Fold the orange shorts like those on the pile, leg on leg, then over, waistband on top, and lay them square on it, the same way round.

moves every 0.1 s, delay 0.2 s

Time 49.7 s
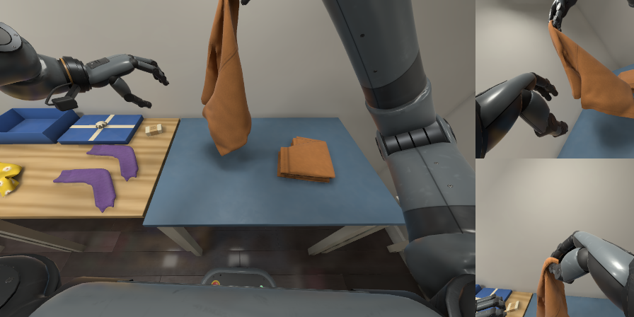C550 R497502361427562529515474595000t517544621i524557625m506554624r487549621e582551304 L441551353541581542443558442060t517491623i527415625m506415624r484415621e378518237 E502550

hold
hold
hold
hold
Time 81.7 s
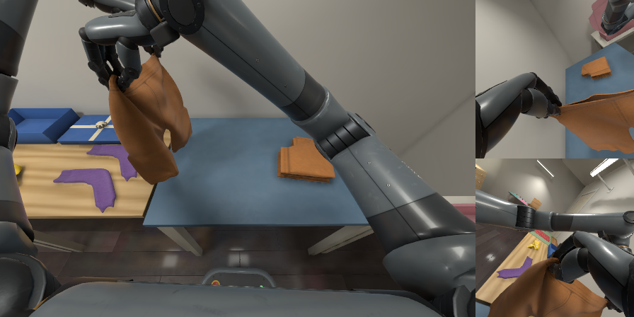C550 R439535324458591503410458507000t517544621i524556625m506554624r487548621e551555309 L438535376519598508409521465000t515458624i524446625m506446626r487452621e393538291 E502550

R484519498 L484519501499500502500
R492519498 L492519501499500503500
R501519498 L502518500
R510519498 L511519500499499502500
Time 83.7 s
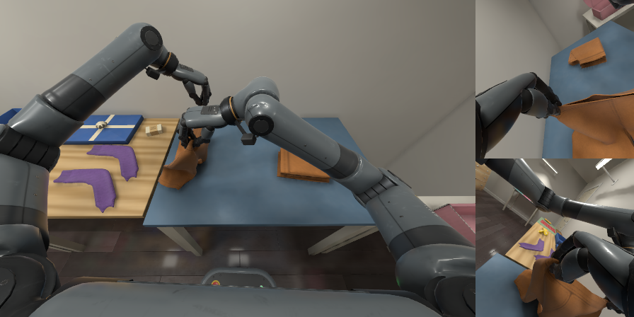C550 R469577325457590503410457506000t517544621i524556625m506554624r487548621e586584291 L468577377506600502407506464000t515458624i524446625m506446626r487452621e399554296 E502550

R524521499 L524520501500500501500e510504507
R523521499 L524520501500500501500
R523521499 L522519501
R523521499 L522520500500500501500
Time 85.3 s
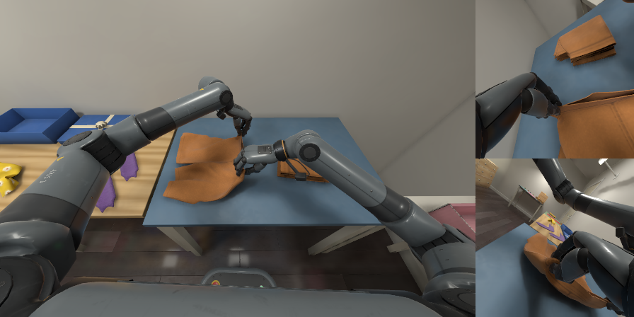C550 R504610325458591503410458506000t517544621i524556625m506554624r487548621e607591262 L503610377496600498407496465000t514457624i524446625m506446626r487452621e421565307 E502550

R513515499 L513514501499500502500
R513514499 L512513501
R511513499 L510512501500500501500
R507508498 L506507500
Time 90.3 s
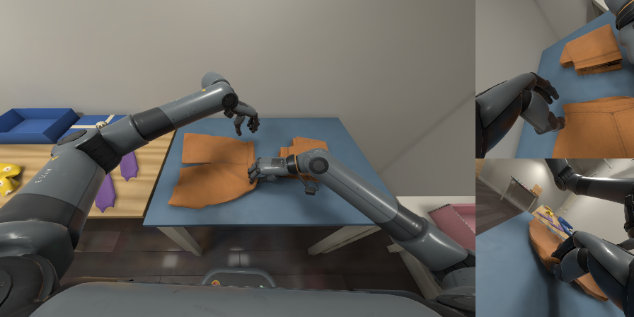C550 R514622325458591506410458514000t517544621i524556625m506554624r487548621e611592252 L506602374500600500410500456039t517481623i526425625m506425625r485425621e416563305 E502550

L478495488500500498500t500501500i500499500m500499500
L478495487500501498500
L477495486501501498500
L475496484501501498500
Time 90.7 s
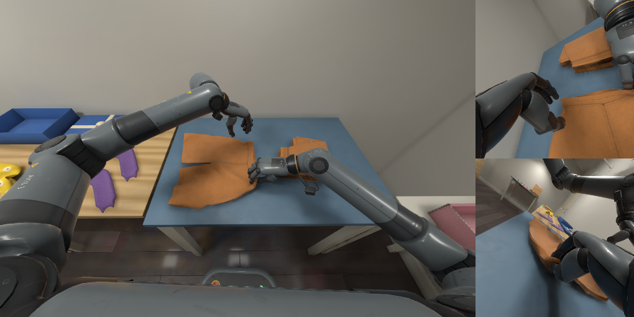C550 R514622326458591506410458514000t517544621i524556625m506554624r487548621e611592252 L498600369503600502410503457040t517481623i526425625m506425625r485424621e406563300 E502550

L474496483500501497500t500501501r500499500e473495480
L474497482500501497500
L474497481501501497500i500499500m500499500
L474498480501501497500t500501500
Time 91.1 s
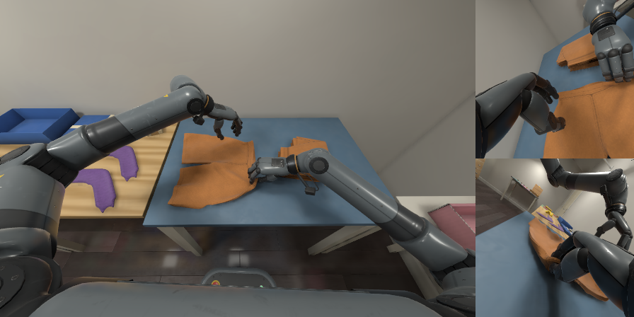C550 R514622325458591506410458514000t517544621i524556625m506554624r487548621e611592252 L486598361508600504409508459042t517483624i526424625m506424625r485424621e394562291 E502550

L473499480501501497500r500499500
L473499479501501497500
L473499478500501497500i500499500m500499500
L473500477500502497500
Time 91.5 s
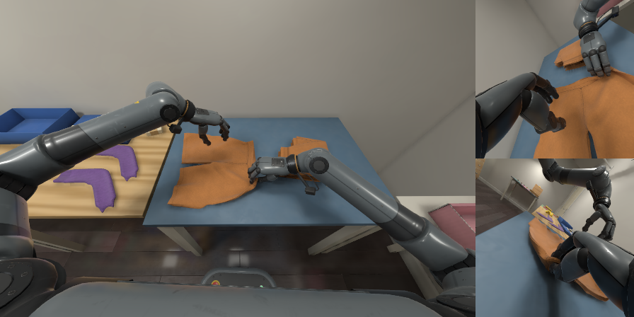C550 R514622325458591506410458514000t517544621i524556625m506554624r487548621e611592252 L476597353512599506409513460043t517483624i526423625m506423625r485423621e383559278 E502550

L474500477501502497500t500501500r500499500
L475501477501501497500
L475503477501501497500i500499500m500499500
L476505476501501496500e492468468
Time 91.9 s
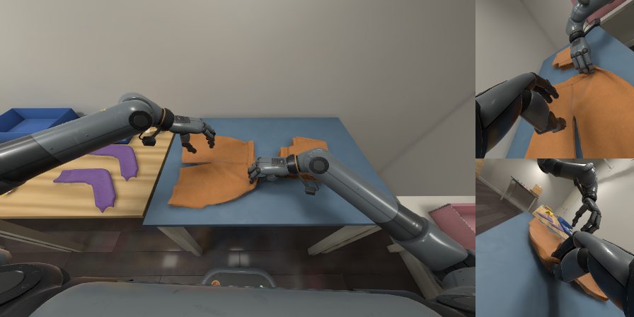C550 R514622325458591506410458514000t517544621i524556625m506554624r487548621e611592252 L464597343516598508409518462045t516484624i526423625m506422625r485422621e375551263 E502550

L477506475501501496500t500501500r500499500
L479507475500501497500
L480509474500501497500i500499500m500499500
L482510475501501497500
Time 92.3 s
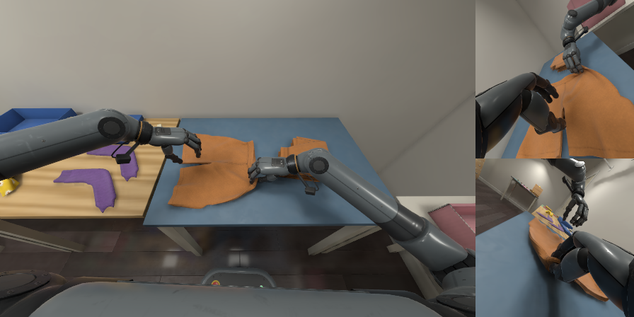C550 R514622326458591506410458514000t517544621i524556625m506554624r487548621e611592252 L454599333522597510410524464046t516485624i526422625m506422625r485422621e373536249 E502550

L483510477501501497500t500501500r500499500
L486508482e508478491
L489506486500500498500e501495489
L492505488e498502489
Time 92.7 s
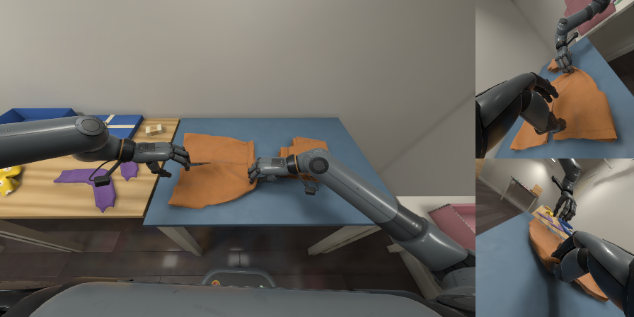C550 R514622326458591506411458514000t517544621i524556625m506554624r487548621e611592252 L447604322526596511410528465048t516485624i526421625m506421625r485421621e378519244 E502550

L492506486500501498500i500499500e497504488
L492508484500501498500e497505486
L491509483500501498500t501501500m500499500e498505485
L490510482500501498500e499505484
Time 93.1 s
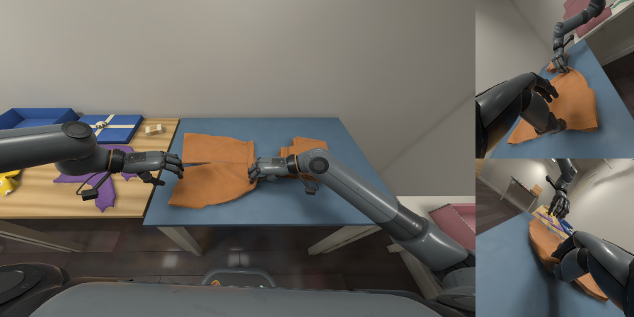C550 R514622325458591506410458514000t517544621i524556625m506554624r487548621e611592252 L443606317529595512411531466048t516486624i527421625m506421625r484420621e377520238 E502550

L491509484500500498500e500504486
L495505490e500503491
hold
hold
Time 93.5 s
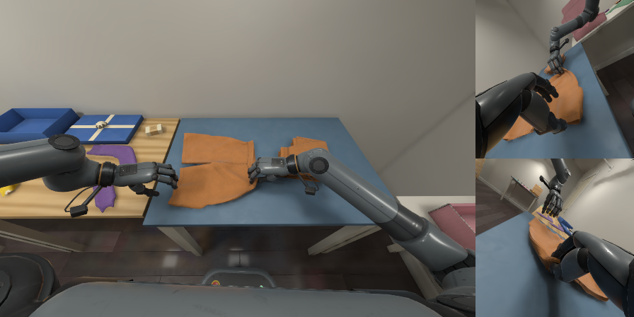C550 R514622326458591506410458514000t517544621i524556625m506554624r487548621e611592252 L440609310532594512412534467050t517486624i527420625m506420625r484420621e377522232 E502550

hold
R500501500 L500501500
Re499497500 Le499497504
Re498493499 Le498493507
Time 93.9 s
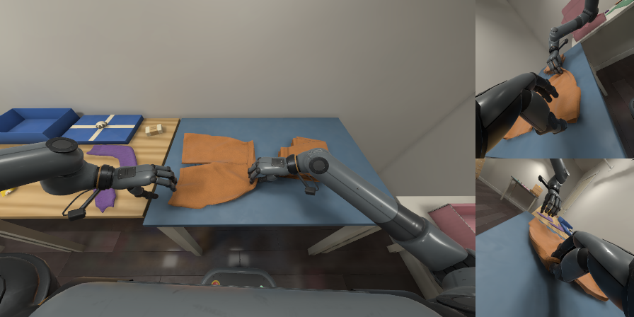C550 R514622325458591506410458514000t517544621i524556625m506554624r487548621e611592252 L440610309531594512412534467050t517486624i527420625m506420625r484420621e377522232 E502550

Re497490498 Le497490510
Re496489497 Le497490511
Re496488497 Le497489511
Re497488498 Le497490510
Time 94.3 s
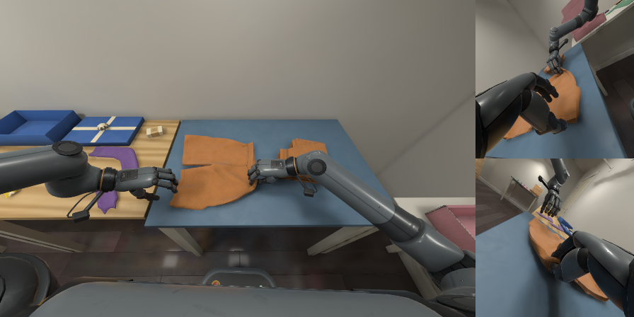C550 R514626326458591506411458514000t517544621i524556625m506554624r487548621e610593252 L440615310532594512412534466050t517486624i527420625m506420625r484420621e376523236 E502550

Re497490499 Le498491509
Re498492499 L500499500e499493506
Le499497502
hold
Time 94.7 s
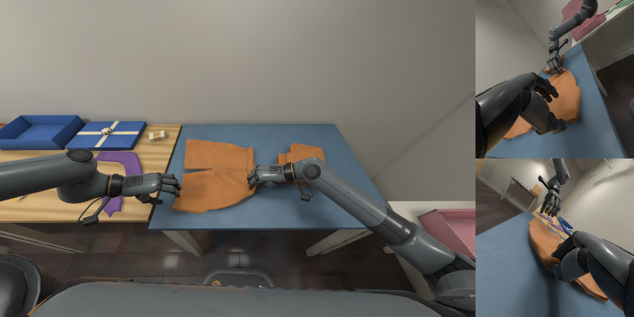C550 R514633326458591506411458514000t517544621i524556625m506554624r487548621e608595251 L440621310532594512412534467050t517486624i527420625m506420625r484420621e375526239 E502550

hold
hold
hold
L500499499
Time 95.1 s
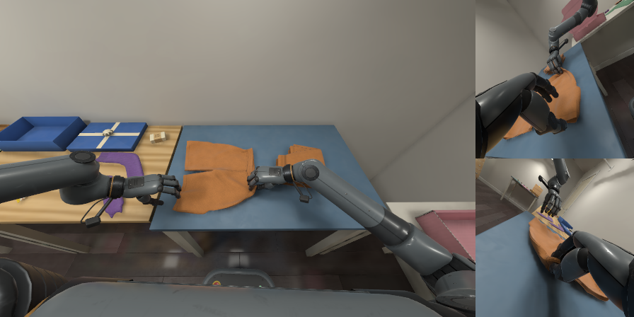C550 R514634326458591506411458514000t517544621i524556625m506555624r487548621e608596251 L440622310531594512412534467050t517486624i527420625m506420625r484420621e375527239 E502550

L500497499e501496502
Re498496499 L501493500e500493502
R500501500e497494499 L500490500e500491501
Re497491499 L500487501e500488501
Re496489499 L500486499e500485501
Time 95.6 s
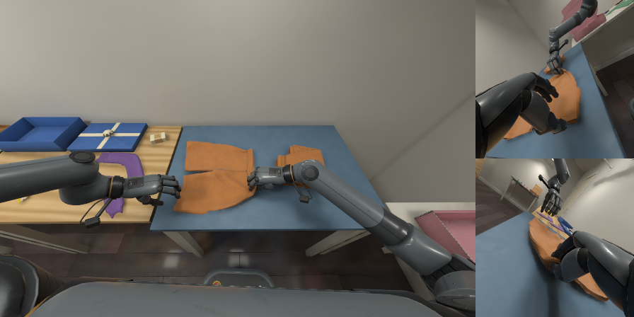C550 R514636326458591506411458514000t517544621i524556625m506554624r487548621e608596250 L440622309532594512412534467050t517486624i527420625m506420625r484420621e375526239 E502550

R500501499e495488498 L500483500e500483501
Re495487498 L500481500e500481501
Re494486499 L500479500e500480500
Re494485499 L500479500e500480501
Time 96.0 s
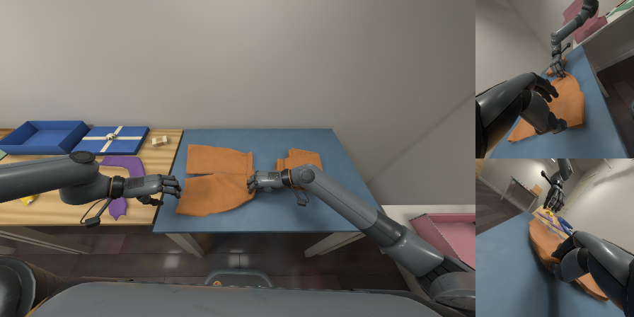C550 R514643326458591506411458514000t517544621i524556625m506555624r487548621e606598250 L440622309532594512412534466050t517486624i527420625m506420625r484420621e375525239 E502550

Re494485499 L500479500e500479501
Re494486500 L500480500e500480502
Re494487500 L501481500e500481501
Re494488500 L501483500e500483501
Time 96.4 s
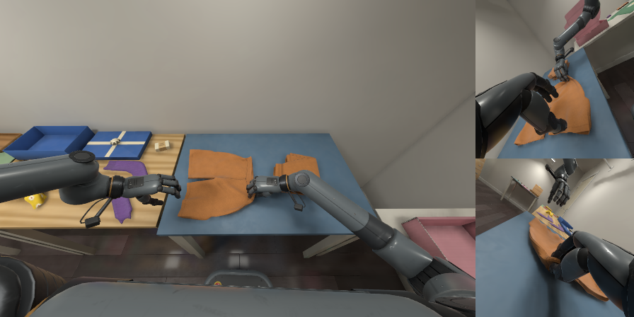C550 R514652326458591506411457514000t517544621i524556625m506555624r487548621e603601250 L440622309531594512412534467050t517486624i527420625m506420625r484420621e375525239 E502550

Re495489500 L500485500e500485501
R501500500e496490500 L499487500e500488500
Re497493500 L500490500e500491500
L500493500e500494500
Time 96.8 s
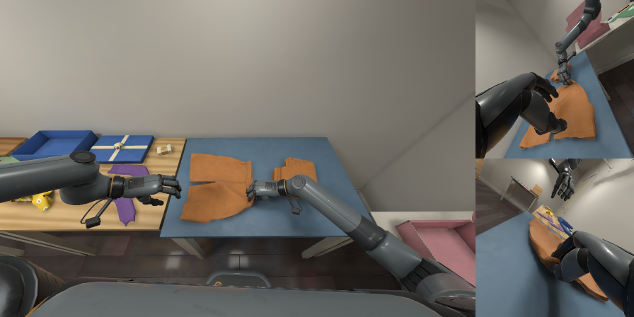C550 R514659326458591506411458514000t517544621i524556625m506555624r487548621e601603250 L440622310531594512412534467050t517486624i527420625m506420625r484420621e375526240 E502550

R500500500
hold
hold
hold
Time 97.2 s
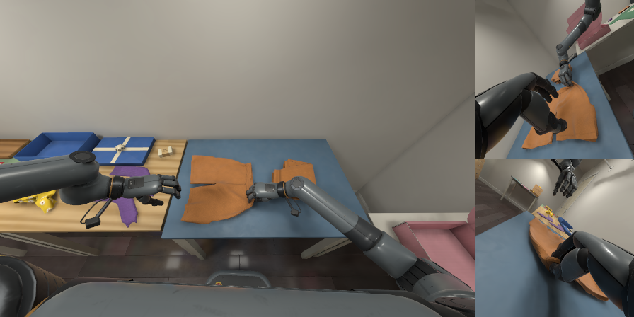C550 R514662326458591507411458514000t517544621i524556625m506555624r487548621e600604250 L439622309531594512412534466050t517486624i527420625m506420625r484420621e375527240 E502550

hold
L500501500500501500500
L500503498499501501500
L500505496498502502500
L500507495497503503500
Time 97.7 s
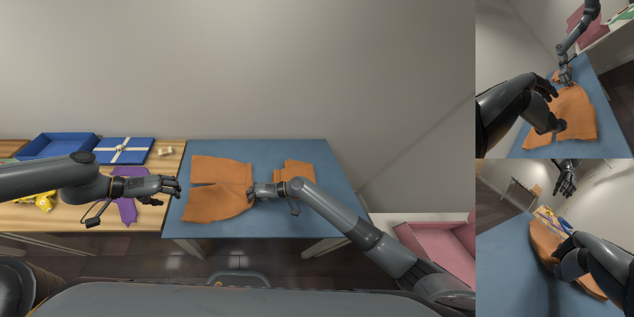C550 R514662326458591507411458514000t517544621i524556625m506555624r487548621e600604250 L439623309531594511412533467050t517486624i527420625m506420625r484420621e375527240 E502550

L500510494496504504500
L500513492495505504500
L501515491494505505500
L502516490494506506500
